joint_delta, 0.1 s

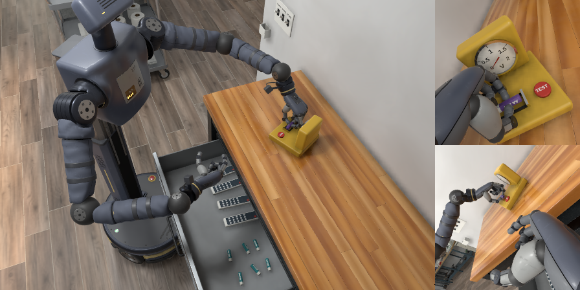R joints 20 39 -28 100 118 -52 24, 469 -72 1111, -42 91 -2, 90 41 -17, 48, tips 15 4 124, 15 90 125, 6 44 74, -10 40 66, -21 39 60. L joints 63 42 -58 76 71 -55 9, 682 229 1063, 1 -18 -98, -94 33 -7, 2, tips 18 -34 107, 19 -57 108, 6 -44 63, -10 -42 56, -22 -42 51. Torso joints 825. Camera 796 -755 2108, -26 58 -78, 91 41 0

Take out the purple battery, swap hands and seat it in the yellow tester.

R500500500499500500500501t500500500i500500500m500500500l500500499 L495498500496498506498498t500494497i501507497m500500501r500500501l500500500
